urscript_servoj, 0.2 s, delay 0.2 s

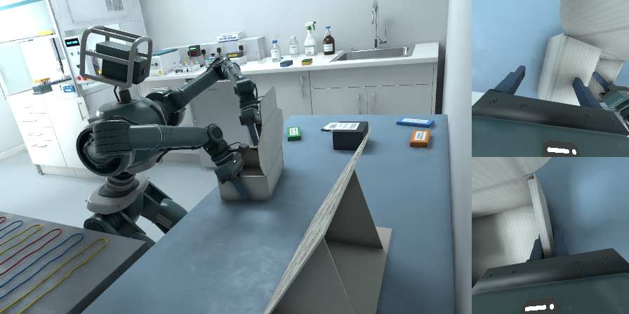R joints 120 44 -124 116 -101 64 -105, 487 -194 22, 41 -4 -91, -3 -100 2, 16. L joints 119 35 -112 104 108 -54 66, 486 57 91, 24 -38 -89, -2 -92 38, 94. Torso joints 243. Base. Camera 792 -1138 546, -30 88 -37, 95 26 -15
servoj([2.0913, 0.7742, -2.1569, 2.0332, -1.7613, 1.1121, -1.8309]) # right
rq_move(219) # right
servoj([2.0751, 0.6090, -1.9549, 1.8227, 1.8936, -0.9425, 1.1494]) # left
rq_move(36) # left
set_torso([0.243])
set_base([0.000, 0.000, 0.0000])

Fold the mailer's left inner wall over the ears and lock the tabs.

servoj([2.0716, 0.7759, -2.1791, 2.0499, -1.8294, 1.0913, -1.7865]) # right
servoj([2.0757, 0.5462, -1.9595, 1.7947, 1.8816, -0.9619, 1.1801]) # left
rq_move(48) # left
set_torso([0.242])
set_base([0.000, 0.000, 0.0001])
